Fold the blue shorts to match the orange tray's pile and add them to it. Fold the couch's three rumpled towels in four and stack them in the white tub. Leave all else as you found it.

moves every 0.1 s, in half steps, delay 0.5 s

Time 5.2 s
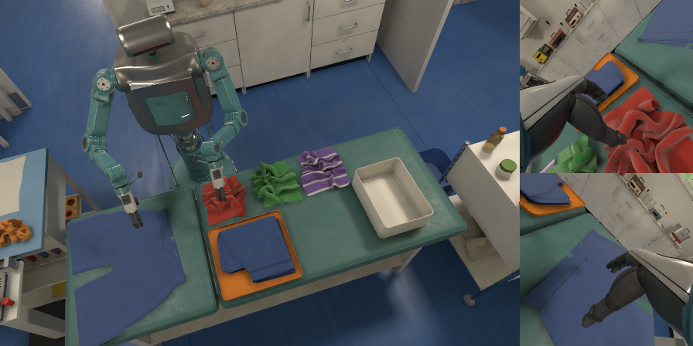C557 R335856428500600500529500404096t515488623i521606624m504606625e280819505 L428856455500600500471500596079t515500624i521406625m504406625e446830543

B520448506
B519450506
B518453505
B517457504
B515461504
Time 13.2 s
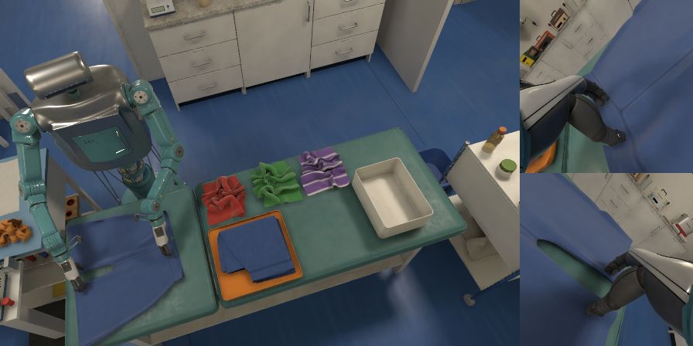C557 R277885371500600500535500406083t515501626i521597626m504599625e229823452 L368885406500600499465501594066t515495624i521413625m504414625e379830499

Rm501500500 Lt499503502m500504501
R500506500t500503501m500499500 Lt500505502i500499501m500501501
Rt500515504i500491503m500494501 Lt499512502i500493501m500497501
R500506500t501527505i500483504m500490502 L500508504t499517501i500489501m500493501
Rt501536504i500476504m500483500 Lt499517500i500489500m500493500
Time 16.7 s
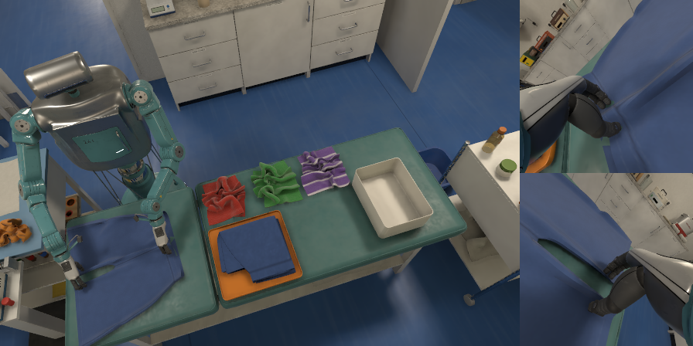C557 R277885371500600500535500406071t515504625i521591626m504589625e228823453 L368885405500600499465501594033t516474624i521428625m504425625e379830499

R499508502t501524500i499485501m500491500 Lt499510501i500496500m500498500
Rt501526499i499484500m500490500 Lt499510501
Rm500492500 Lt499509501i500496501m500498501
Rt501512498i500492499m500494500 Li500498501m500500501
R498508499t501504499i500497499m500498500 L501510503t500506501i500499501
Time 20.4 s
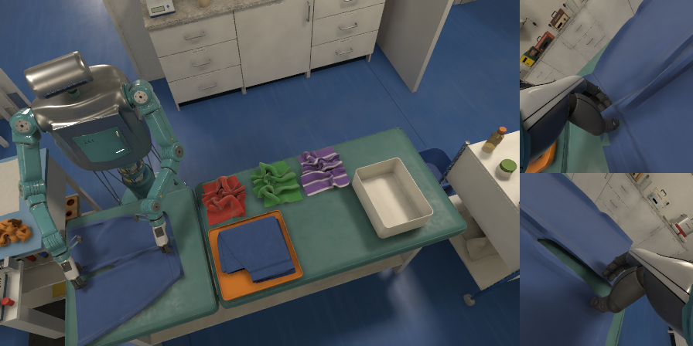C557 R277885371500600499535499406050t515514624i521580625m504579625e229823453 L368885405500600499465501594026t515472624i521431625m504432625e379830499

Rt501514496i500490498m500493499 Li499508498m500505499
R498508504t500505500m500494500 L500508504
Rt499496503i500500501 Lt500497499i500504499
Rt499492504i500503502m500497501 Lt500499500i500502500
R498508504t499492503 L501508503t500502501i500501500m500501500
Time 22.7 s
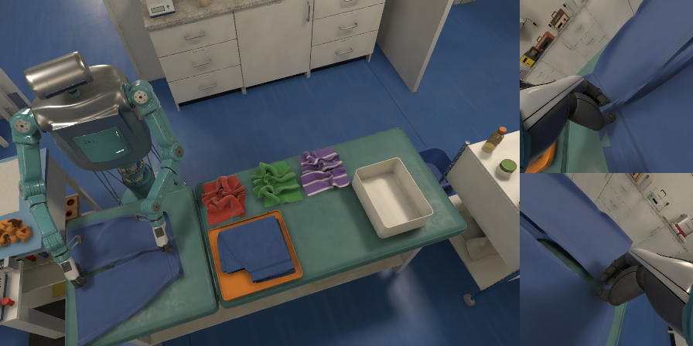C557 R277886371500600499535499406011t516539622i521562624m504567624e229823453 L368886405500600499465501594003t516459622i521443624m504439624e379830499

Rt500491504i500503501 Lm500506498
Rt501504500i500496499m500500501 Lt502479490i500515494m500507498
Rt503521491i499489495m500494498 Li500516494
Rt503522490i499487495m500493497
Rt502515493i499490496m500495498 Lt502481492i498514495
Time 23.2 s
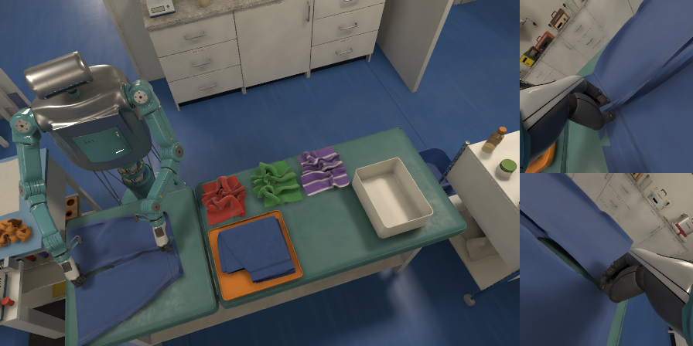C557 R277886371500600499535499406000t516549619i521557623m505557622e229823453 L367886405500600499465501594000t516458622i521442624m505443623e379830499

Rt500485505i501505503m500505503 Lt501485494i498511496m500505498
Rt500485504i501506503 Lt500487495i498509496m500504498
Ri501507503 Lt500490496i499508497m500503499
Ri501508502 Lt500493498i499506498m499502500
Rt500497501i501508502m500502501 Lt500494499i500505499
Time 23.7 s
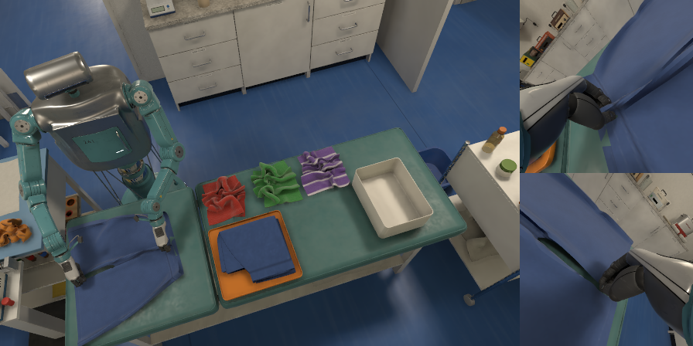C557 R277886371500600499535499406000t515549620i520556623m504555622e229823453 L368885405500600499465501594000t517458622i522443624m505444624e379830499

Rt501497501i501508502 Lt500495499i500504499m500501500
Ri501508502m500502501 Lt500496499
Ri501508502 Lt500498499i500503499
Rm500502501 Lt500499500
Ri501508502 Lt500499500i500502500
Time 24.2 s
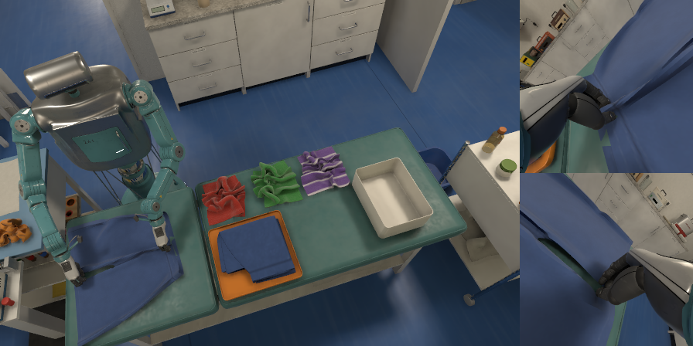C557 R277886371500600499535499406009t515535624i521558625m504559625e228823453 L367885405500600499465501594000t516459623i521443625m504443625e379830499

L498504504t499502500i500501500m499500500
Ri500508502 L498504506t499506500i500497500m500497500
L499504508t499505500i500499500m500499500
Rt500498500 L499504508t500509501i500494500m500495500
L499504508t500507501i500496500m500497500
L497504507t500511501i500492500m500492500
L497504507i500495500m500495500
Rm500502500 L497504507t500512500i500492500m500492500
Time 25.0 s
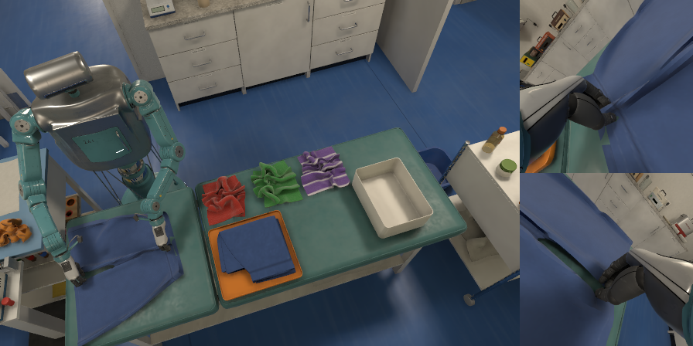C557 R277886371500600499535499406012t515533625i521560625m504560625e228823453 L367885406500600499465501594007t515463624i521441625m504441625e379830500

L499506508t500509500
R501506498t499500500 L500504506t500512500i499491500m500491501
Ri501508501 L500504506
Rt499501500 L498504506t500513499i499490499m500489500
L497504507t500509500m500492500
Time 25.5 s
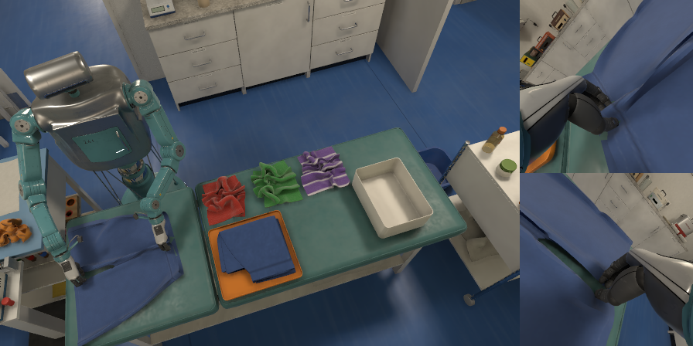C557 R277886371500600499535499406013t515532624i521560625m504560625e228823453 L366885408500600499465501594025t515473624i521433625m504433625e379831502

L499504508t500511499i500491499m500489499
Rt500501500m499500501 L500504506t500508500i501495500m500492500
Ri500506502 L500504504t500496500i501502501m500501500
Lt500482499i500512500m500508500
Rt500501500i500505502 L500504500t501471496i500519498m500513499
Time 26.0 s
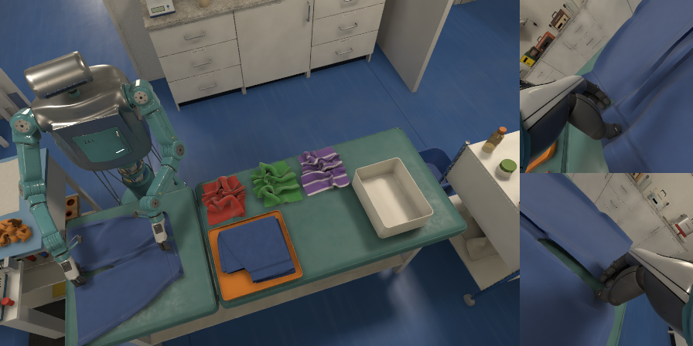C557 R277886371500600499535499406014t515532624i521562625m504561625e228823453 L366885410500600499465501594050t515487623i520421624m504421625e379832503

Rm501500500 Lt502467493i499521496m500513498
Ri501505502 Lt501481496i500513498m500510499
Lt500497500i500504500m500507500
Ri501505501 Lt499506503i500499502m500505501
Lt499508504i500498502
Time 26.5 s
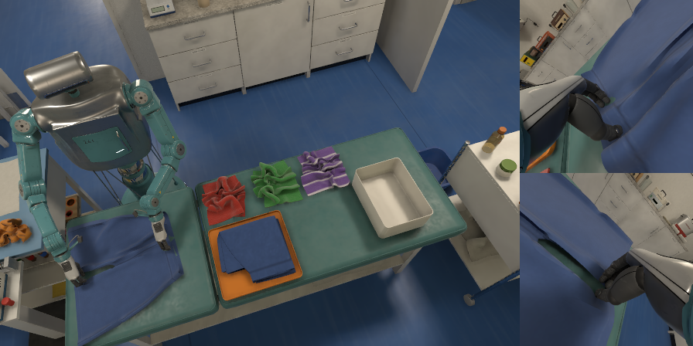C557 R277885371500600499535499407013t515533624i521562626m503561626e229823453 L366885411500600499465501594036t516476623i521427624m504423624e379832504

R500496500t500495500i500510501m500504500 L500492500t499507503
R500476500502500501500i500510501 L501472503502500501500i500499501m500503500
R497452503502500501500t500496500i500508500 L499450508m500503500
R492438514i500499499 L498438516502500501500t500510502i500493501m500495501
R487442531i500495499 L495444528t500515502i500488501m500489501
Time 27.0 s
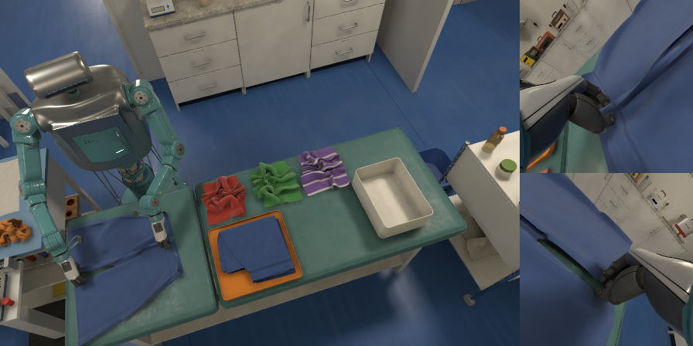C557 R277885371501600499535499406012t515534624i521561626m504560625e228823453 L365885411500600499465501594014t516463621i521437624m504432624e379832504

R488468528 L497466523t500515501i500487501m500487501
R495490513 L497490512
R499500502502500501500i500498500
Lt500502500
hold
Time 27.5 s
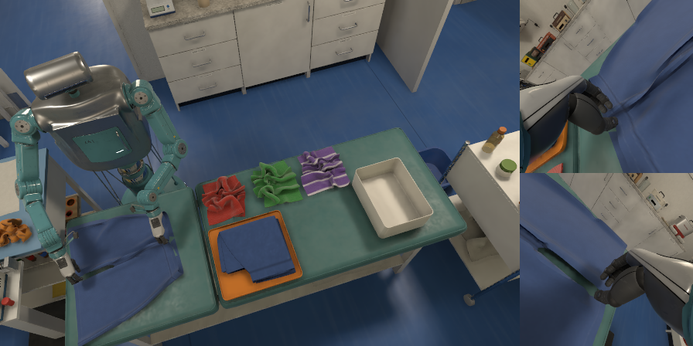C557 R276874374500600500535500406022t515529624i521568626m504564626e222822454 L365874414500600500465500594030t515475625i521430625m504430625e382832506

R500500500
R497500512 L498500504
R490498528 L495500511
R483498551 L494500519
R477498571 L491502527
R474498578 L490504528
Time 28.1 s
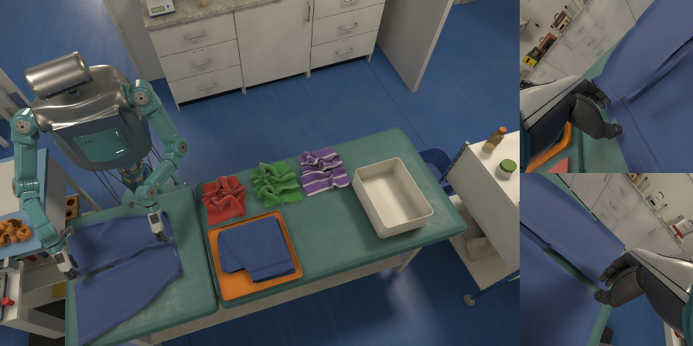C557 R275873376500600500535500406020t515529624i521564626m504564626e221822455 L365872416500600500465500594048t515485625i521422626m504422626e382832507

R475498576 L490504528
R476500572 L491506527
R478500569 L493506523
R479500565500500500500 L491506520
R478502562 L491508520
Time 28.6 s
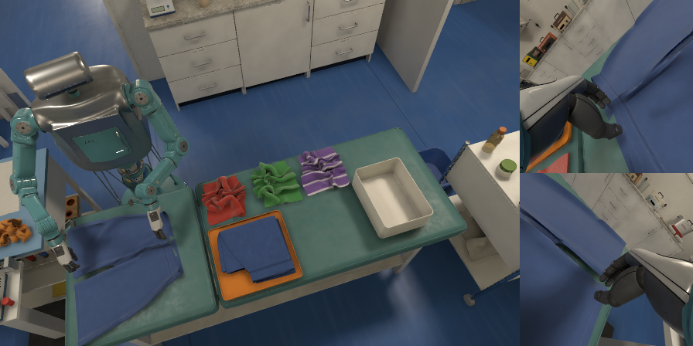C557 R271872388500600500535500406020t515529624i521564626m504564626e211824465 L363873420500600500465500594048t515485625i521422626m504421626e382833512

R480508559 L492514518
R484516554 L495518517
R485528546 L496524514
R489542537 L495530511
R491544527 L497530507
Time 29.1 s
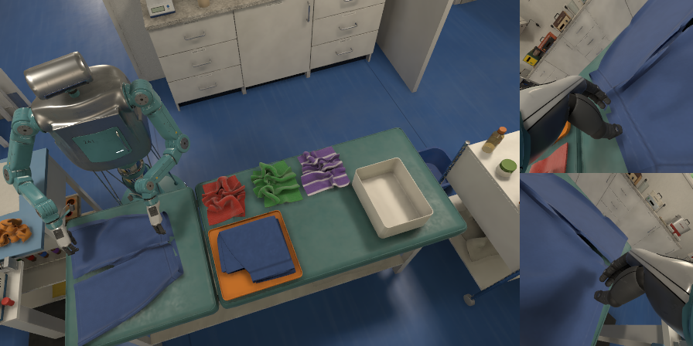C557 R265872406500600500535500406020t515529624i521564626m504564626e200822478 L361874426500600500465500594048t515485625i521422626m504421626e382835517

R494536519 L498524506
R495524511 L498516504
R500510506
hold
R500500500
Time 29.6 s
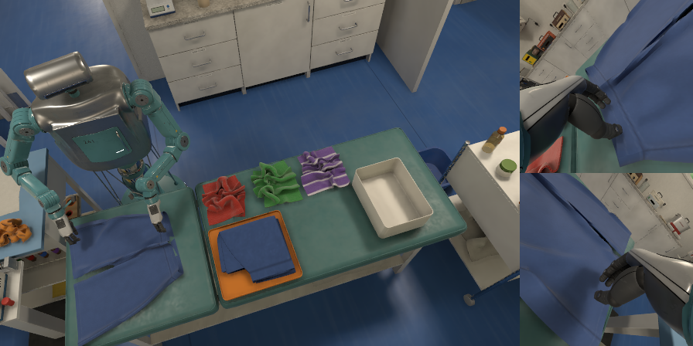C557 R261879418500600500535500406020t515529624i521564626m504564626e196822488 L360880430500600500465500594048t515485625i521422626m504421626e381836521

hold
R500502500
R500506500 L501506498
R500510500 L501512498
R500512500 L500514500
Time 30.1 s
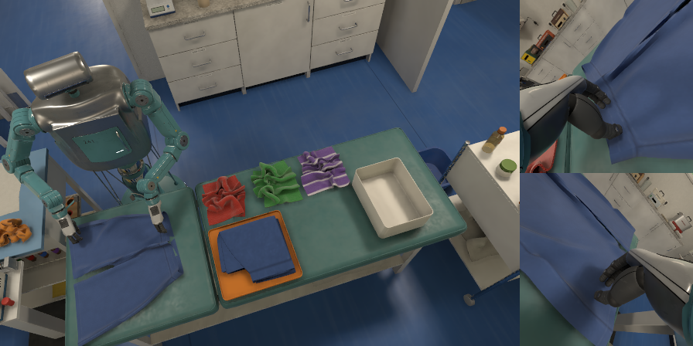C557 R260883421500600500535500406020t515529624i521564626m504564626e196822490 L359883431500600500465500594048t515485625i521422626m504421626e380836521

R500512500 L499512502
R500510500 L500510500
R500508500 L500508500
Li501499500
R499506502 L499506502i501499499
R496504509 L496504509
